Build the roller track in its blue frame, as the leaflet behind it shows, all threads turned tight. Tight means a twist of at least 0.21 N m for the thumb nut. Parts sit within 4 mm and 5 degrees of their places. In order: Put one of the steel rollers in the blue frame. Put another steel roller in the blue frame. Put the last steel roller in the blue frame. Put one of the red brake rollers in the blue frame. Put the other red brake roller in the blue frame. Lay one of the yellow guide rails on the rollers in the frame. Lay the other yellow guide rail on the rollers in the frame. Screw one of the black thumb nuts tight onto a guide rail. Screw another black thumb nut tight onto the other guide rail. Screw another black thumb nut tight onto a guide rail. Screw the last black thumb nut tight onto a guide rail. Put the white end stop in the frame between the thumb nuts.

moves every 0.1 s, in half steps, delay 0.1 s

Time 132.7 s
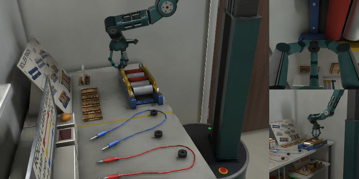C527 R474632577499600500462500408023t500480651i517510651m483510651e532556565

R499500499499604499500t500516492i481489489m520488488
R499500499499604499500
R499500499499604499500
R500500500497604500500
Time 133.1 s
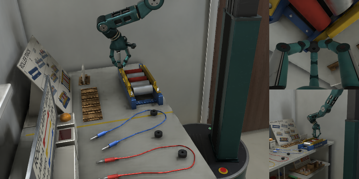C527 R474632577500600501404500471023t500480651i517510651m482510651e516546569

R500500500499606501500
R500500500500606500500
R499500501499604499500
R499500501497604500500
